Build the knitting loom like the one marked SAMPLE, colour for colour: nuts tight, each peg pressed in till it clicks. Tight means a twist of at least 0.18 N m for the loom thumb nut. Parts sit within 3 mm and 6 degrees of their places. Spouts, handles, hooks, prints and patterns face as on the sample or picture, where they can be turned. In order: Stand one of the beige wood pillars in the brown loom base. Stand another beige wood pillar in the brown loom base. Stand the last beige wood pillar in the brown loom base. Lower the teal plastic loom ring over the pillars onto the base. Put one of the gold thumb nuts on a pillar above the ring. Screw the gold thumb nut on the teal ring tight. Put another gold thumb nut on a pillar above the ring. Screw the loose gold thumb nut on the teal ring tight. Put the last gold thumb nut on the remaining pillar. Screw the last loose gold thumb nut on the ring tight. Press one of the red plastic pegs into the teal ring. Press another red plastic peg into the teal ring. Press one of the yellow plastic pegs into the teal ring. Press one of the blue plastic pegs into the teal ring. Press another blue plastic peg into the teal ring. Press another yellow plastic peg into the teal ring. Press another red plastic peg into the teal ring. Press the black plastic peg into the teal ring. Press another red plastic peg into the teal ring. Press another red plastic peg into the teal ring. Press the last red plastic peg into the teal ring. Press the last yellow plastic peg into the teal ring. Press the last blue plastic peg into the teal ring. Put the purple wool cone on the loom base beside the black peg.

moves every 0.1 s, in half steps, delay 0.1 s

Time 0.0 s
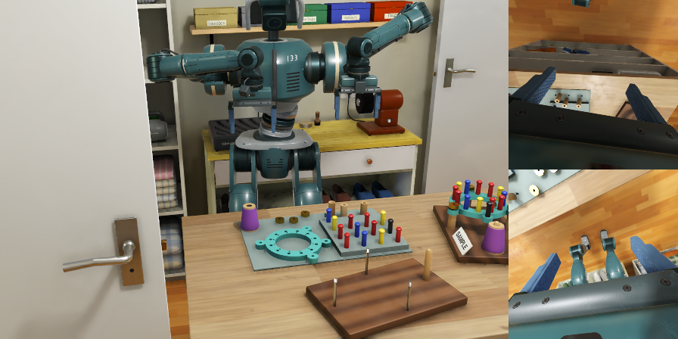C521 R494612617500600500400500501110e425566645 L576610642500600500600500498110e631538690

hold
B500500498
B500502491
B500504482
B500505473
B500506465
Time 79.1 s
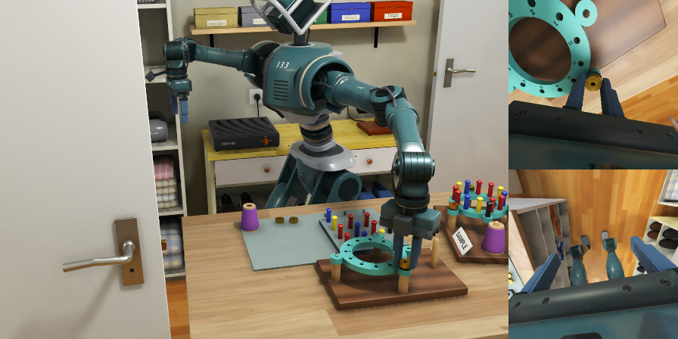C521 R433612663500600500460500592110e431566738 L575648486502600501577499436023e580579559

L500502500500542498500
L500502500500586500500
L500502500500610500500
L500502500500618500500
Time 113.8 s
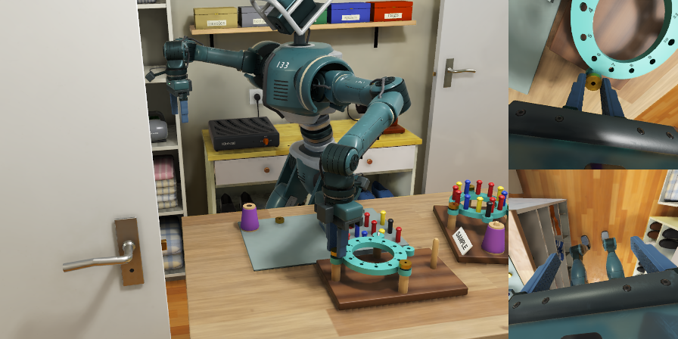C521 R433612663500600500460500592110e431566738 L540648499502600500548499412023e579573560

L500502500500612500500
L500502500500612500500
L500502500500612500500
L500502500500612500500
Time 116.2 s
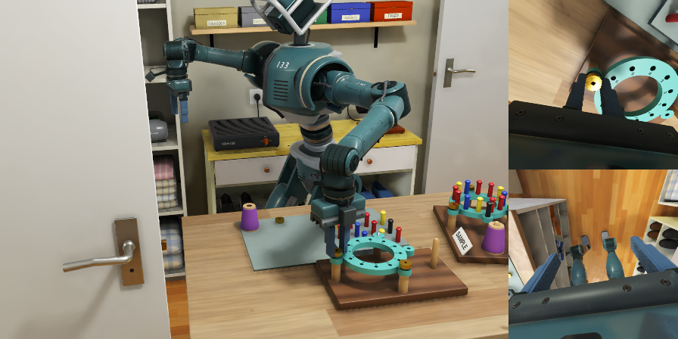C521 R433612663500600500460500592110e431566738 L540648499502600500595498532023e580576560

L498504502500610500500
L498504502500578500500
L500504502500534500500
hold
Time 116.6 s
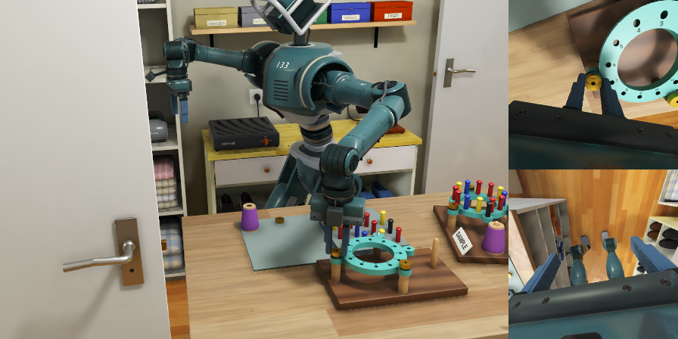C521 R433612663500600500460500592110e431566738 L540648499502600500593498462023e580576560

hold
L500500500500500500500
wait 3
L500500500500500500510
hold
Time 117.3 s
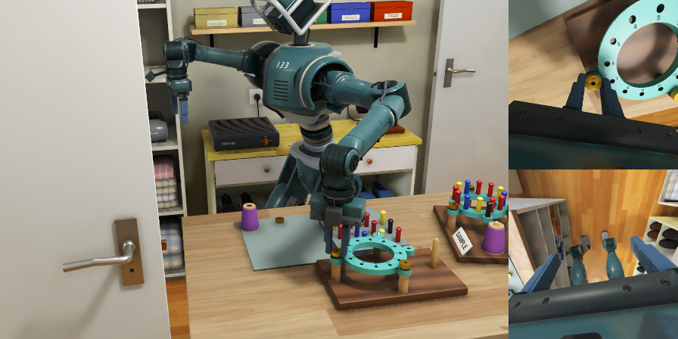C521 R433612663500600500460500592110e431566738 L540648499502600500591498459023e580576560

hold
hold
L500500500500498500500
L500500500500470500500
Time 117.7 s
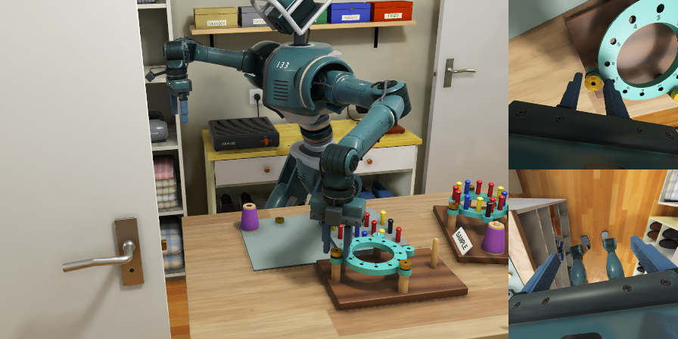C521 R433612663500600500460500592110e431566738 L540648499502600500591498459033e580576560

L500502500500426500500
L500502500500394500500
L500502500500384502500
L500500500500380502500
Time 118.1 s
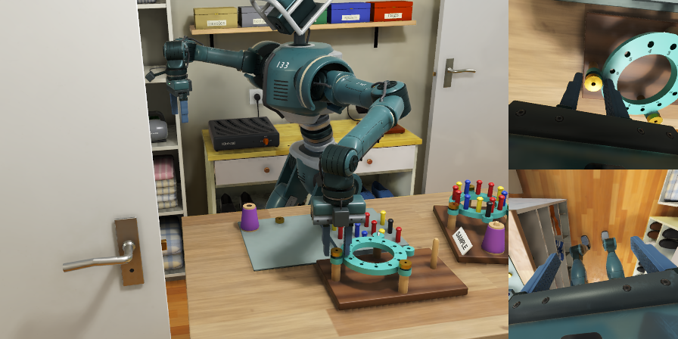C521 R433612663500600500460500592110e431566738 L540648499502600500599498513033e580576560

L500498500500382500500
L500498500500382500500
L500500500500382500500
L500498500500380500500
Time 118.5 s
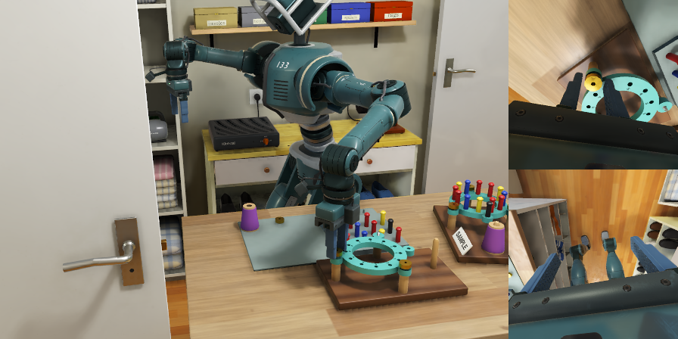C521 R433612663500600500460500592110e431566738 L540648499502600500556499583033e580575560

L500500500500382500500
L500500500500382500500
L500500500500384500500
L500500500500384500500
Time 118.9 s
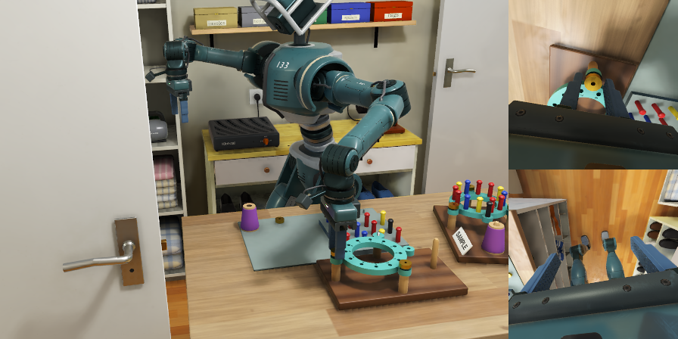C521 R433612663500600500460500592110e431566738 L540648499502600500475500597033e580575560

L498500500500382500500
L500500500498382500500
L500500500500382500500
L500500500500382500500
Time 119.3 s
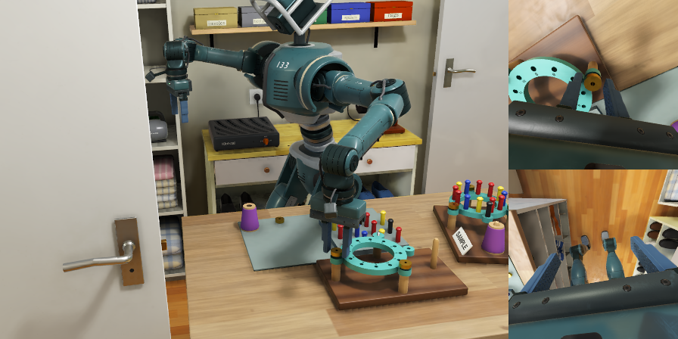C521 R433612663500600500460500592110e431566738 L540648499502600500411502545033e579575560

L500500500500382500500
L500500500500382500500
L500498500500382500500
L500500500500384500500
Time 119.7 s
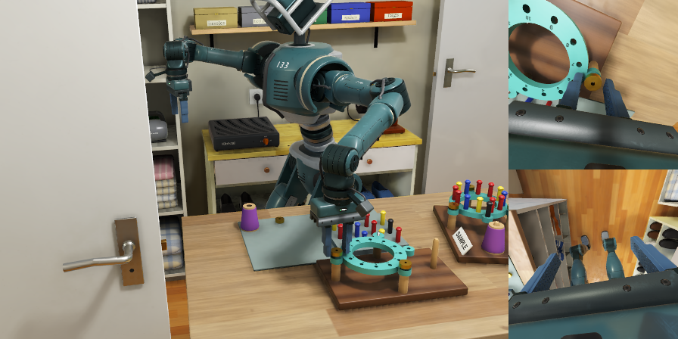C521 R433612663500600500460500592110e431566738 L540648499502600500407502463033e579574560

L500500500500384500500e502504500
L500500500500382500500
L500500500500382500500
L500500500500382500500
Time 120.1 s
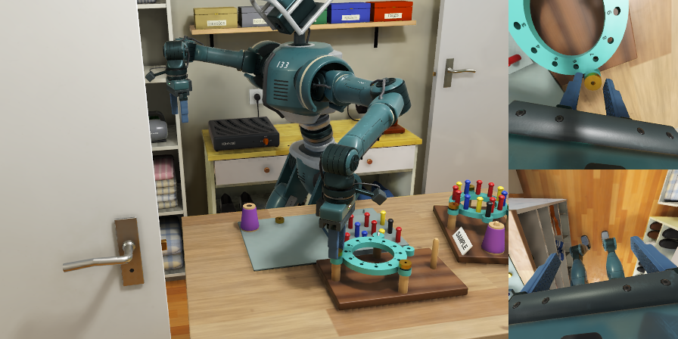C521 R433612663500600500460500592110e431566738 L540648499502600500465501406033e579574560

L500500500500382500500
L500500500500410500500
L500500500500456500466
hold
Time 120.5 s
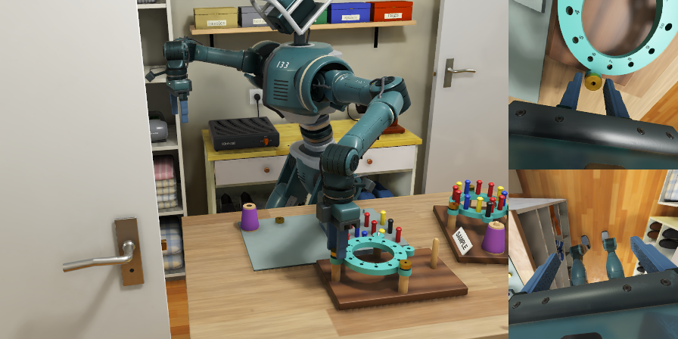C521 R433612663500600500460500592110e431566738 L540648499502600500535499406033e579573560

hold
L500500500500500500500
hold
L500500500500530500500
